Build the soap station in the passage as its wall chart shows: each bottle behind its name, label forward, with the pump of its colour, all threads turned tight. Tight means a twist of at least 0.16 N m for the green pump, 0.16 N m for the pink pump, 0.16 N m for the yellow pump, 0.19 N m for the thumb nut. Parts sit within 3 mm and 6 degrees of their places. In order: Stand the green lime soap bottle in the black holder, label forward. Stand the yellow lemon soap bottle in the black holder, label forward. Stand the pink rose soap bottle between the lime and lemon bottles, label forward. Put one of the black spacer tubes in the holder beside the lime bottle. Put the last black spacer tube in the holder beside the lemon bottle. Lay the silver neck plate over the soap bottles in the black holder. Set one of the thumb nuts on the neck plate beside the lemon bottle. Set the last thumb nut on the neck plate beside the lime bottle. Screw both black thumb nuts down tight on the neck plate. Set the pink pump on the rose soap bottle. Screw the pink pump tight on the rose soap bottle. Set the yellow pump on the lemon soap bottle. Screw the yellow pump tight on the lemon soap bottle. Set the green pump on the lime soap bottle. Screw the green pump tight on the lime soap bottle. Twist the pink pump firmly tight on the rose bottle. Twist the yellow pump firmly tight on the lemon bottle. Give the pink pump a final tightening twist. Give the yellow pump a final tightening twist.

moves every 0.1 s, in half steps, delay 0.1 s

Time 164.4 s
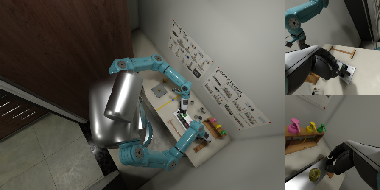C570 R608800271503600498586496450025t515526624i524566625m506567625e534756232 L573800328500600498483502599024t516472624i524433625m506434625e519738398

R500500500501418502500 L495500497498420501500e468524521
R498500501501414502500t500499500i500501500 L497500497500416500500t499501500
R500500500502410501500m500501500 L502500499500410500500
R499500498502410501500 L504498499499410498500
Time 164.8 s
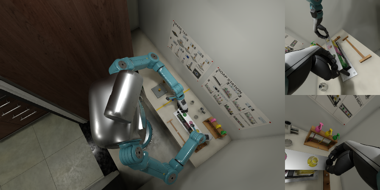C570 R608800271503600499599497510025t514526624i524566625m506567625e532751216 L572800327501600498430502571027t516474624i524433625m506432625e512743403

R501500498502414499500i500501500 L502500501501412498500
R502500499502418499500 L502500501501416498500
R504500499502420501500e530462503 L502500499500418500500
R503498497501422502500 L500502500501420502500
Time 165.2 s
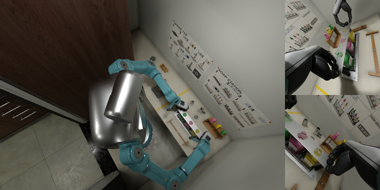C570 R608800271502600501574497567026t514526624i524567625m506567625e534743209 L573800327504600499401504515027t515474624i524432625m506432625e508754394

R504498499500418500500 L500502500502416501500
R502500501502412499500 L500502500502410501500e513516406
R501498502502424499500 L499502498502426501500
R499496502502458499500 L500500500502460501500
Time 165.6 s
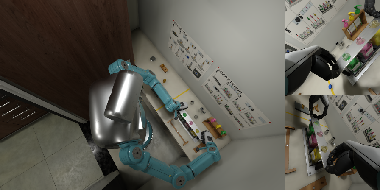C570 R608800271500600503522497597027t514526624i524568625m506567625e543739218 L573800327503600500411503455027t515474624i524432625m506432625e509760377

hold
hold
hold
R502502499500502500500t501504500i500496500m501496500 L499502498502502499500t500496500i500504500m500505500
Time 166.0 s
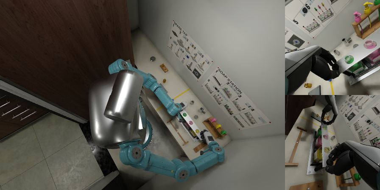C570 R608800271500600504504496600027t514526624i524568625m506568625e546737223 L573800327502600502420503440027t515474624i524432625m506432625e509760371

R502502499500506500500 L499502498500506500500
R500500500500514500500i500496500m500496500 L499500498500514500500
R500500500500524500500t500503500i500497500m500499500 L500500500500524500500t500501500i500499500m501500500
R499502498498548501500t501505499i499498499m500498499 L500500500500548500500t501493498i499502499m500504498
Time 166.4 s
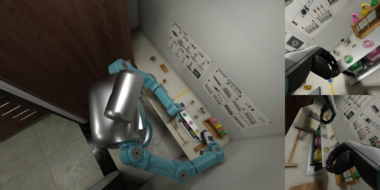C570 R608800271500600504509496600021t515529624i524564625m507564625e545738222 L573800327503600502417503444020t515471624i524436625m506436625e509760372

R499502498498572501500t502516495i498493498m500493497 L500500500500572500500t501485496i499506498m500507497
R498500501499580498500t503525491i497488496m499488495 L500500500500580500500t501489497i499505499m500506498e495478584
R498500501502578499500t503523492i498487496 L500498500498578501500t501487496i499506498m500507497
R499500502502578499500i498487496 L502498499498576501500t501484495i499507498m500509497
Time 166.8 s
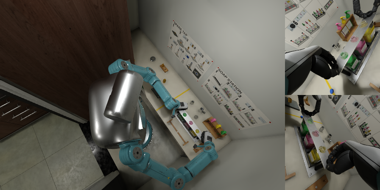C570 R608800271501600501552498585016t515532623i524564625m506563625e538739211 L573800327503600501401504486018t516469624i524437624m506436625e508758386

R501500502500580500500t503520493e477528498 L502498499498580501500m500508497
R500500500500584500500t503519494i498490497m500490497 L500498500498582501500t501483494i499508498m500509496
R502498499502586499500t503517494m500491497 L499500498498584501500t501481493m499510496
R502498499502588499500t503516495i499491497m500492497 L499500498500586500500t501486496i499506499m499508497
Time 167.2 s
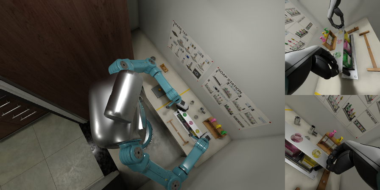C570 R608800271502600501590498543016t514532624i524563625m506563625e533744209 L573800327503600499410503544017t515469624i524437624m506437625e509750399

R502500499500588500500t503514496i499492498m500493497 L499500498500586500500i499505499
R502500499498584501500t503513496i499493498m500494497 L502500499498582501500t501485495i499506498
R502500499498582501500t502512496i499494498 L502500499499578502500t501483495
R502500499498586501500t502511497i499495498m500496498 L502500499501582502500t501481494i498508498m500509497
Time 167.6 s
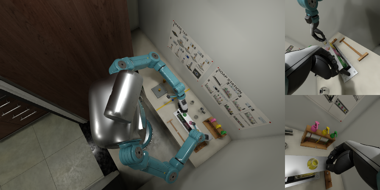C570 R608800271503600500597497475017t514531624i524562625m506562625e533754225 L573800327501600497459503591017t516469624i524438625m505438625e517737401

R502500499498592501500e523502595 L501500498500592500500t500482494
R502500499498598501500t503513496m500495498 L501498498498598501500
R502500499499602502500t503514496i498494499 L501500498499602502500t500484495m500508497
R500498500499584502500t503515496 L501500496501584502500t499485495i499508497m500507497
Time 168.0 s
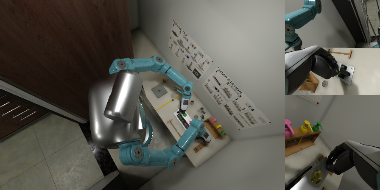C570 R608800271503600498566497425017t514530624i524562625m506562625e537754240 L573800328500600497516503599016t516469624i523437625m506438625e524736391

R498498501498544501500m499494498 L499498496500546500500t499486496i499507498
Ri499494498
Rt503513496i499494498m500495498 Lt498487496m501506498
hold
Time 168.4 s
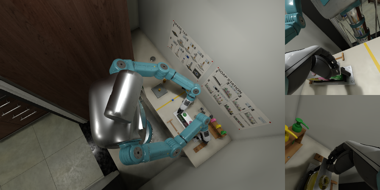C570 R608800272502600497534496406017t514531624i523562626m506562625e540750253 L573800328499600497552504586017t516469624i524437625m506438625e529734377

R499500498t501507498i500497499m500497499 Lt499493498i500504499m500503499
R499500498501498502500t500501500i500499500m499500500 L497500497501498502500t500499500i500501500m499501500
R500500500501492502500t500499500i500501500m499501500 L497500497501492502500t500501500i500499500m499500500
R500500500500484500500t500499500i499502500m500502500 L498500499501484502500t500501500i499498500m499499500
